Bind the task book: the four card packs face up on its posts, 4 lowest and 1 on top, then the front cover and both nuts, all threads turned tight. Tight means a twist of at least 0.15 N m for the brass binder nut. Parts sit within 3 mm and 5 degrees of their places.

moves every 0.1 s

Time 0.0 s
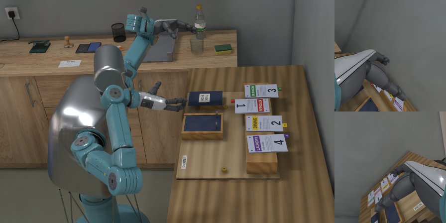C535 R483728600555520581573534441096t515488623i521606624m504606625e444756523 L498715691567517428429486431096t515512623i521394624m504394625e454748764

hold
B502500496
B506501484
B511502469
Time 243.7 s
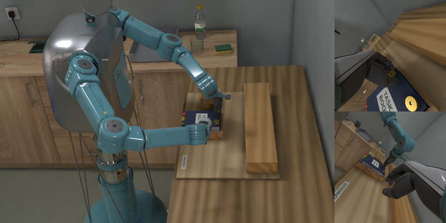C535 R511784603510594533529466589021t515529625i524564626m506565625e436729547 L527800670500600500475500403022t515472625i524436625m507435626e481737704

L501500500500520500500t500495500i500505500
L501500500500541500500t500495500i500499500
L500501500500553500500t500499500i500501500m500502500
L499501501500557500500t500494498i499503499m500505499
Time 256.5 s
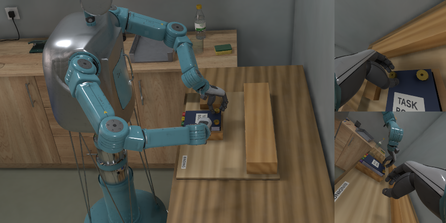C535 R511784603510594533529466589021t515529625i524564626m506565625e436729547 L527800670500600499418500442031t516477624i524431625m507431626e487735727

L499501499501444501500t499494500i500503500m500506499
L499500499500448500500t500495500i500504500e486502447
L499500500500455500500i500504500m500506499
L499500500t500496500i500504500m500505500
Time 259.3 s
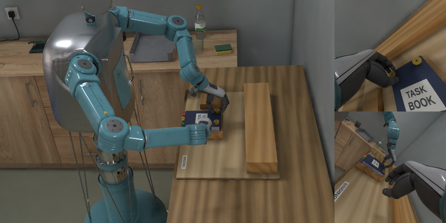C535 R511783603510594533529466589021t515529625i524564626m506565625e436729547 L527800670500600499402500482024t517473624i524435625m506433625e488732738

L500500500500442500500t498504500
L499500500501442501500t498502500e491512445
L499500499501443501500t499495500i500505500m500504500
L499500499501447500500
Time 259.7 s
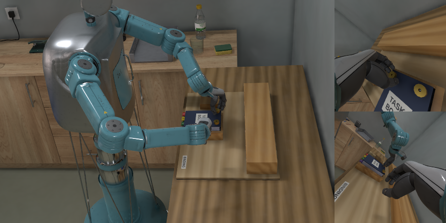C535 R511784603510594533529466589021t515529625i524564626m506565625e436729547 L527800670500600499446499416025t515473624i524434626m506433625e484737717

L499501500501453500500i500505500m500504500
L498501500t500496500i499506500m500505500
L499500500500499500500t500496500i500505500
L501500500500525499500i500501500m500499500e510500527
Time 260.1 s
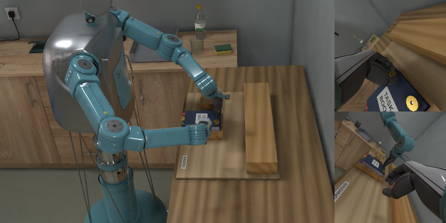C535 R511784603510594533529465589021t515529625i524564626m506565625e436729547 L527800670500600500469500405017t516470625i524438626m506437626e481738705

L501500500500544499500t500498499i499503499m500501499
L500500500500554500500t500493498i499504499m500505498
L500501501500557501500t501488496i499507498m500509497e514490554
L500500501500557500500t500486495i499508497m500508497
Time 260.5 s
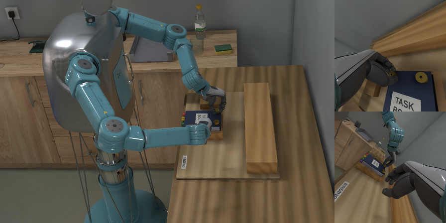C535 R511784603510594533529465589021t515529625i524564626m506565625e436729547 L527801670500600500411500453014t517468624i524441625m506438625e486736725

L500500501500558500500t500485495m500507497
L500500501500558500500e503483549
L501500501500558500500t499486496
L501500501500557500500
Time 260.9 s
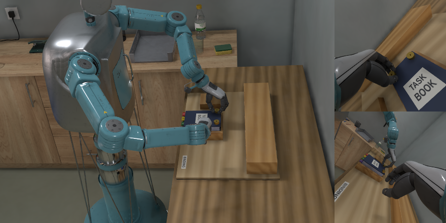C535 R511783603510594533529465589021t515529625i524564626m506565625e436729547 L526801670500600500403500524013t517468624i524442625m506439625e488729744

L501500502500555501500e501476524
L502499501499539500500
L503499501499518499500
hold
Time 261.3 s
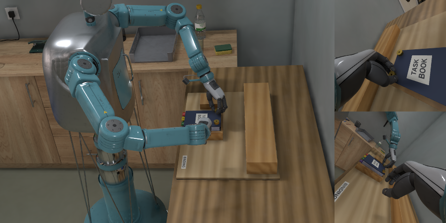C535 R511784603510594533529465589021t515529625i524564626m506565625e436729547 L526801670500600500431500572013t517468624i524442625m506438625e488723751

L503499501500500500500
Lt498486495
hold
L503499500500498500500t498491497i499504499m500504499
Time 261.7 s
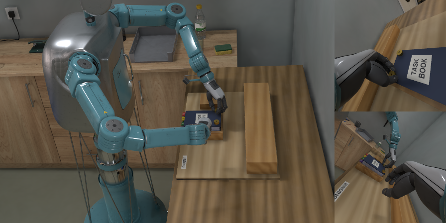C535 R511784603510594533529465589021t515529625i524564626m506565625e436729547 L526801670500600500431500572013t517468624i524442625m506438625e488722751

L503499500500494500500t500498500i500501500m500501500
L503500500500484500500t500501500i500499500m500499500
L503500501500466500500t500501500i500498500m500499500e499515491
L502500500500451500500t500501500i500498500m500498500
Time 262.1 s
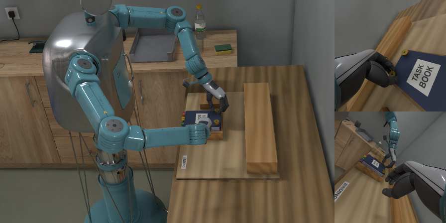C535 R511784603510594533529466589021t515529625i524564626m506565625e436729547 L526801670499600500415499553017t517470624i524440625m507437625e488726749

L501500500500443499500t500501500i500497500m500497500e500520467
L501500499500442499500t500504500i500493500m500495500
L501500499500442499500t499504500i500493500
L500500500501442500500e495515448
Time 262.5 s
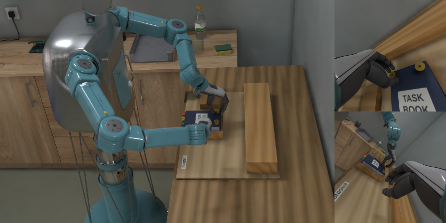C535 R511784603510594533529466589021t515529625i524564626m506565625e436729547 L527800670500600499407500464027t516475624i524433625m507432625e487734734

L499500500501442501500t499501500
L499500499500443500500t499494500i500504500m500504500
L499501499500447500500
L499501500501452500500m500505500e485494447
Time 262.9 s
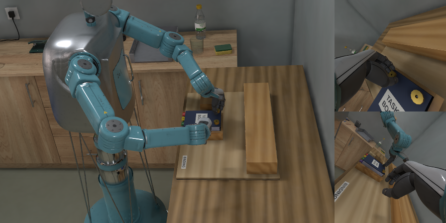C535 R511784603510594533529466589021t515529625i524564626m506565625e436729547 L527801670500600499460499408021t515471625i524435625m507435625e483739712

L498500500501472501500t500495500i499504500m500505500
L500499500500496500500t500500499i500504500m500499500e501493495
L501500500500522500500t500501500i500504500m500499500e510497524
L501500500500542500500t500495499i499501500m500503499
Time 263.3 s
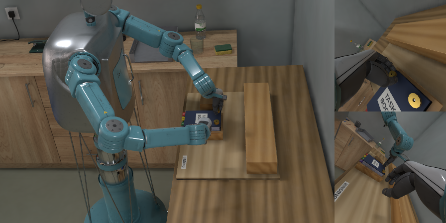C535 R511784603510594533529465589021t515529625i524564626m506565625e436729547 L527800670500600500456500410019t515470624i524439625m507435626e482736708

L500500500500553500500t501488497i499503499m500507498
L499501501500557500500t501483495i499505498m499509497
L500500501500558500500i499505498
L500500501500558500500t499485495i499505498m499508497
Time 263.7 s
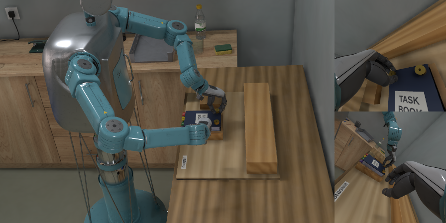C535 R511784603510594533529465589021t515529625i524564626m506565625e436729547 L527801670500600500404500471013t517467624i523440625m506438625e487734729

L501500501500557500500m500508497e503483549
L501500501500557500500
L502500502500557501500e500479537
L502500501500556501500
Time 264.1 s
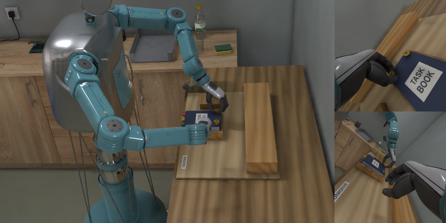C535 R511784603510594533529465589021t515529625i524564626m506565625e436729547 L526801670499600501414499551013t517467624i523440624m506438625e488727747

L503500501499541500500
L503499501498520499500e501489505
hold
L504500500500500500500t497485495
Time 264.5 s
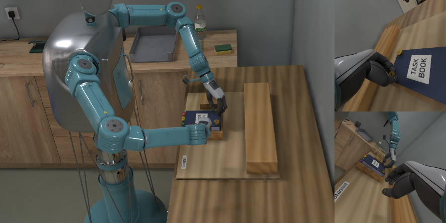C535 R511784603510594533529465589021t515529625i524564626m506565625e436729547 L526801670500600500431500572013t517467624i523440624m506438625e488721751

hold
hold
L500500500500500500500
hold
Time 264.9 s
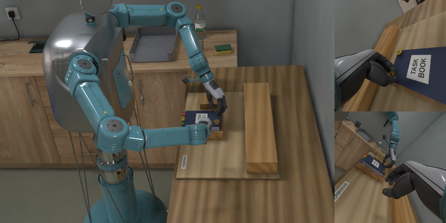C535 R511784603510594533529465589021t515529625i524564626m506565625e436729547 L526801670500600500431500573013t516467624i523440624m506437625e488721751

hold
hold
R498503512502499499500 L503500500500504500500t498489496i500503499m500507497
R497505525505498499500 L504500500500508500500t499496499i500501500m500503499
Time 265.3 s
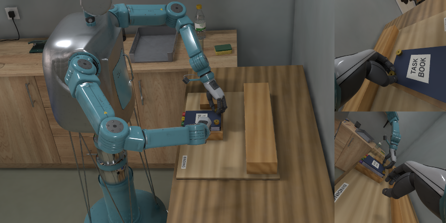C535 R511784606511593535527463589021t515529625i524564626m506565625e436729547 L526801670500600500434500575014t516468624i523440624m506438625e488721751

R495508539509496498500 L504499500500507500500t500501500i500499500m500499500
R495510547511495498500 L503499500500504500500i500498500m500498500
R494512552511494498500e511522516 L503500500t499501500i500498500m500497500
R494512553511494497500e512523518 Lt499501499i500497500m500497500
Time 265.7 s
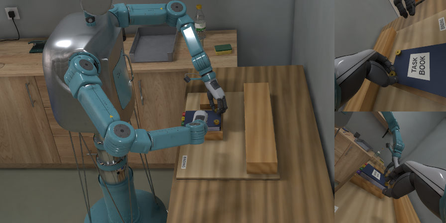C535 R508788624510588547521452585021t515529625i524564626m506565625e440737552 L526801670500600500438500578018t517470624i524439624m506436625e489719750

R494511554512495497500 Lt498504499i500494500m500495500
R493512554512495497500 Lt498505499
R494511553512494497500 Lt497505500i500495501
R494511550511494497500
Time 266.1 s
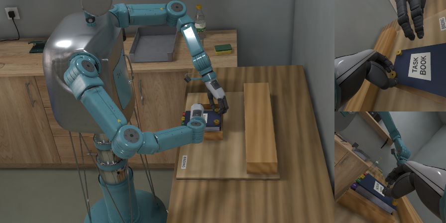C535 R505792650508576564511435576021t515529625i524564626m506565625e444750563 L527801670500600500438500578029t515476624i524432625m506431625e489719750

R495511541509496498500e502530532 Lt500501501
R496512529507497499500e498526528
R498516516 Lt501499500
R499517507
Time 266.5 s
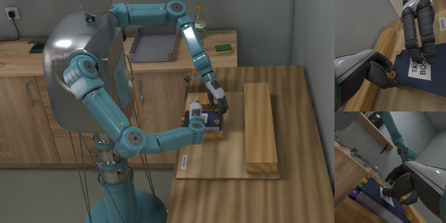C535 R504798661507571570507429570021t515529625i524564626m506565625e444760574 L527801670500600500438500578030t515476624i524431625m506431625e489719750

R500512502
R499506501500500500500
Rt500495501
Rt500493501
Rt500492502
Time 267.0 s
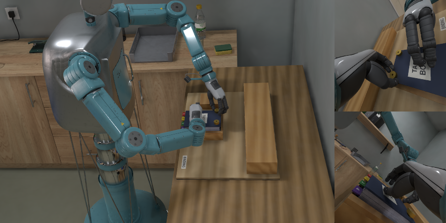C535 R504799661507570571507429570016t515534623i524564626m506565625e444761576 L527801670500600500438500578030t515476624i524431625m506431625e489719750

R500503500t500491502 Lt500496500i500505500m500505500
R500504500t500490502 L499500501
Rt500489502 Lt500496500i500505500
Rt500488503 L500500501t500496500i500506500m500505500
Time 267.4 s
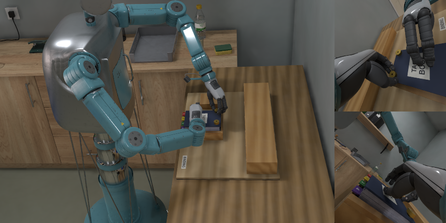C535 R504799661507570571507429570016t515534623i524564626m506565625e444761576 L526800670500600500438500578021t515472624i524436626m506436625e489719750

Rt500487503 L500500501500503500500i500505500m500505500
Rt500486503 L500500500500508500500t500496500i500506500
R500505500t500485503 L500500500500513500500t499500500i500501500m500501500
Rt500484502 L500501501500518500500t500492498i499504498m500503498
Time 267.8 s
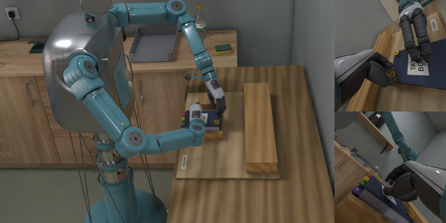C535 R504799661507570571507429570016t516533624i524564626m506565625e444761576 L526800670500600500447500584017t516471625i524440626m506439626e489717749

L501501501500521500500t501484495i499508497m500507497
Rt499483502 L502500500500524500500t502480493i498511496m499510495e497520502
Rt499482503 L502500500500528500500
Rt499482503 L501500500500530500500t501480493i498511496
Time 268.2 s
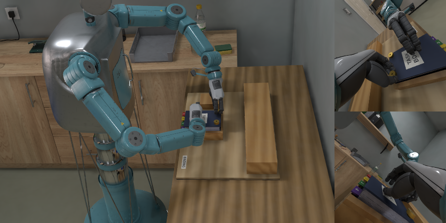C535 R504799661507570571507429570018t515532623i524564626m506565625e444761576 L526801671500600500483500599014t517469624i524440625m506440625e488723749

Rt499481503 L501499500500532500500
L502499500499532500500t499481493
Rt499480502 L502500499499532500500
L501499499500525500500
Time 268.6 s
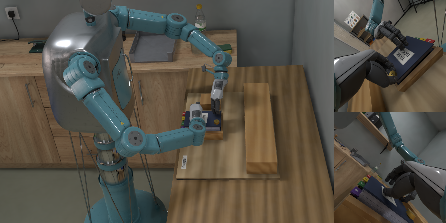C535 R504799661507570571507429570018t515531624i524564626m506565625e444761576 L526801671500600499527501596014t517469624i524441625m506440624e488731741

Rt499479502 L501499499500514500500
hold
Rt499479502
Rt499478502
hold
Rt499478502
L501499499500499500500t499485496i498508498m500507498
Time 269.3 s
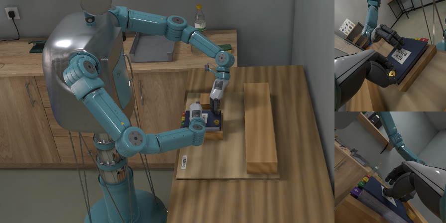C535 R504799661507570571507429570019t515531624i524564626m506565625e444761576 L526801671500600499534501594014t516469624i524441625m506440624e488732737

Rt499477502 L501499499500494500500t500495499i499503499m500502499
L501499499501491500500t500501500i500499500m500499500e500494511
Li500498500
Rt499476502 L501500500500501500500t501501500i500498500m500498500
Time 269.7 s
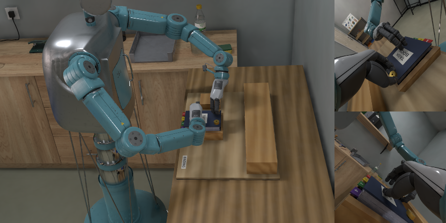C535 R504799661507570571507429570020t515530624i524564626m506565625e444761576 L526800670500600500527500596017t516471624i524439626m506438625e488730740

Lt500502500i500497500m500498500
Lt500505500i500493500m500494500
Lt499505500i500493500
Lt499503500m501495500
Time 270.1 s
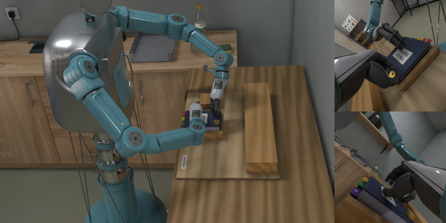C535 R504799661507570571507429570020t515530624i524564626m506565625e444761576 L526800671500600499529501596027t516475624i524434626m506434625e488731739

hold
hold
hold
L501501499
Rt498476502
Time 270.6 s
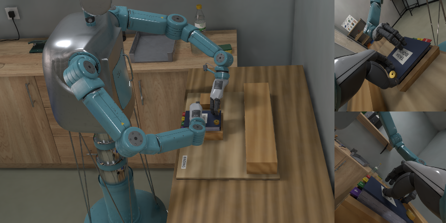C535 R504799661507570571507429570020t515530624i524564626m506565625e444761576 L526800671500600500529500596030t516476624i524431626m507431625e488731739

hold
L501500500
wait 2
L501500500500496500500i500499500m500499500
L501501500500489500500
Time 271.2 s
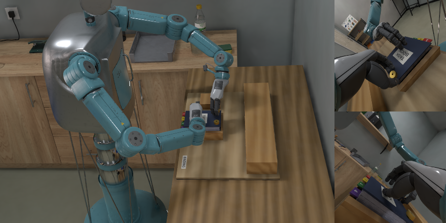C535 R504798661507570571507428570020t515529624i524564626m506565625e444761576 L526800670500600500528500596030t515476624i524431626m507431625e488731740

L501501501501475500500
L501501501501464500500e501481527
Rt498477502 L500500500499465500500
L500500499499472500500e504472507
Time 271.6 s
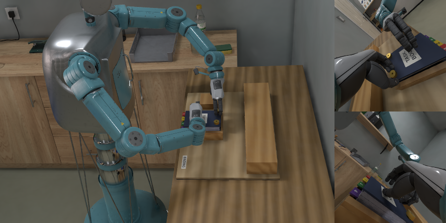C535 R504798661507570571507428570020t515529624i524564626m506565625e444761576 L527801671500600500485500599031t515476624i524430626m507430625e488724749

L501500499499477500500
L501500499500478500500
Rt498477501 L499501500500478501500e503484496
L499500500500477501500e499503505
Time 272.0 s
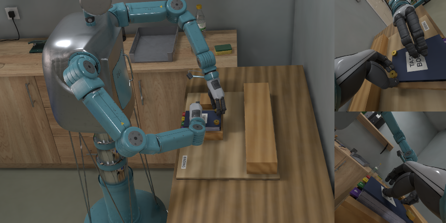C535 R504798661507570571507428570020t515530625i524564626m506565625e444761576 L526801671501600501458500591031t515476624i524430626m507430625e490714747

L501500500499479501500
L503499500499487500500
hold
hold
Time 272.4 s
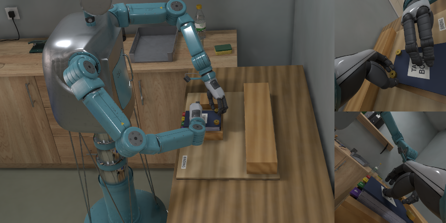C535 R504798661507570571507429570020t515530624i524564626m506565625e444761576 L526800671500600500438500579031t515476624i524430626m507430625e489718749

hold
L502501500t500496500i500505500m500503500
L502501499t500495500i500506500m500504500
Li500506500m500504500
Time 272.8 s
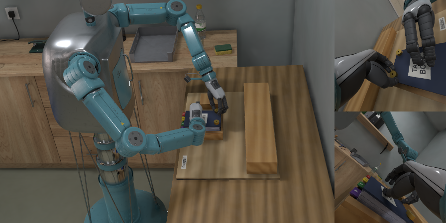C535 R504798661507570571507429570020t515530624i524564626m506565625e444761576 L527801671500600500438500579026t516473624i524434626m507432625e489718749

L501500499500501500500t500496500i500506500m500505500
Rt499478502 L501500500500505500500t500501500i500506500m500504500
L500501500500510500500i500506500m500505500
L501501500500515500500i499506500m500505500
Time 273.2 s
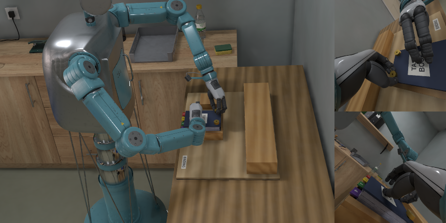C535 R504798661507570571507429570020t515530624i524564626m506565625e444761576 L527801670500600500447500584019t516473624i525440626m507438625e490716748

L502501500500519500500i499501499m500505500
L502500500500521500500t500497500i499504499m500501500e498514503
L501500500501525500500t500488497i499507497m500503498e494534508
L501500501500529500500t501480494i498511496m499506496
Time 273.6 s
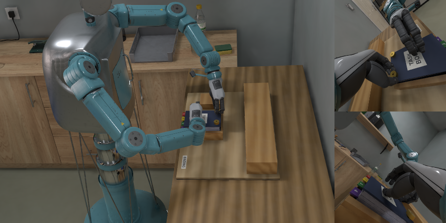C535 R504798661507570571507429570020t515530624i524564626m506565625e444761576 L527801670500600500476499597016t515471624i524441626m507441625e489721748

L501501500500531500500t502478493i497513495m499508496
L501500500500532500500i497514495
L501500500500533499500t502479493i497515494
L501500500500531499500
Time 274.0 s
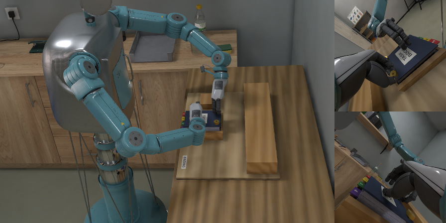C535 R504799661507570571507429570020t515530624i524564626m506565625e444761576 L527801670500600500522500598013t515470624i524440626m506442624e488730742

L500500500500521500500
Rt498478501
L501500500t501485496i498513496m500504499
Lt501486496i498512496
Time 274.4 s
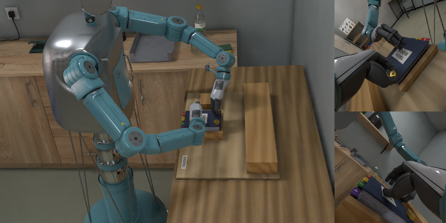C535 R504799661507570571507429570020t515530623i524564626m506565625e444761576 L527801670500600500534500594014t515470624i524441626m506442624e488732736

hold
Rt498479502
hold
L501500500500498500500t501492498i499507498m500502499
L501500500500494500500t500499500i500501500m500501500
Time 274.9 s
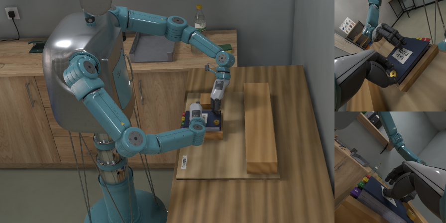C535 R504799661507570571507428570020t515530623i524564626m506565625e444761576 L527800670500600500532500595015t515470624i525440626m506442625e488732737

Rt499479503 L501501501500483499500t500501500i500499500m500499500e501495519
L501501501501469499500t500501500i499498500m500498500
L501501501500462500500t500502500i499498500m500498500e501480529
L500500500499466500500t500503500i500498500m500498500
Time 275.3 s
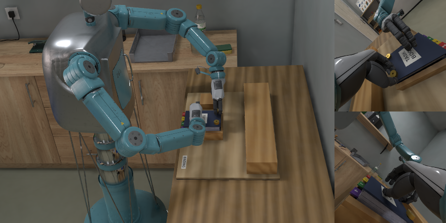C535 R504799661507570571507429570020t515530624i524564626m506565625e444761576 L527801670501600501496499600019t515472624i525438627m506440625e488727746

L500500500499472500500t501507500i500490499m500492500e505472507
L500500500499474501500t501497500i500499499m500500501
L500500500500475501500t500493500i499504499m500504500e504475496
L499500500500477501500t500493500i499502499m500505500e501491500
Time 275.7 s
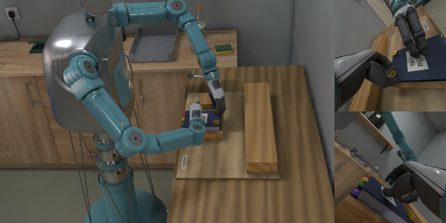C535 R504799661507570571507429570020t515530624i524564626m506565625e444761576 L527801671500600501455499589019t515471624i524436626m506439626e490716748

L499501499499478501500t500494500i499500500m500506500e498509506
L501501499499482500500t501496499i500502499m500502499
L502500500t502487496i499508498m500507497
L502500500500497500500t503478492i499512496m499510494
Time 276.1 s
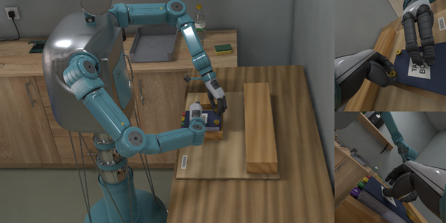C535 R504799661507570571507429570020t515530624i524564626m506565625e444761576 L527801671500600500439500579016t514470624i524439625m506440626e489719750

Lt503482494i499508498m499509496
L501500499500502500500t503484495
L501500499500507500500t503482494
L501500499500513500500t502484495m500507497
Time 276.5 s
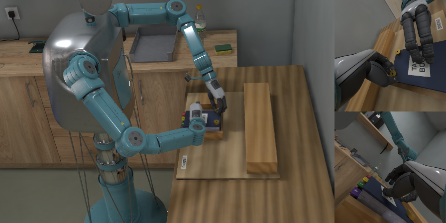C535 R504799661507570571507429570020t515530624i524564626m506565625e444761576 L527801671500600500444500583014t515469624i524439625m506441625e489718749

L501500499500519500500t502483495e502494494
Rt498478502 L501500499500522500500t501484495
L501500499500525500500e496523503
L501500499500528500500t501481493i498509497
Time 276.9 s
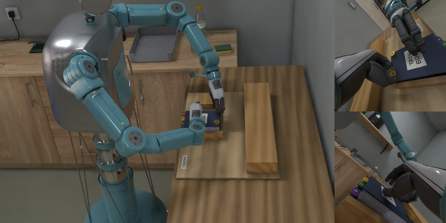C535 R504799661507570571507429570020t515530624i524564626m506565625e444761576 L527801671500600500473500596014t516469624i524439625m506442625e489720749

L501500499500531500500t501478492i498510497m500508496
L501500499500532500500t501477492m500509496
L501500499500532500500t501478492i498511496
Rt498478501 L500500499500532500500
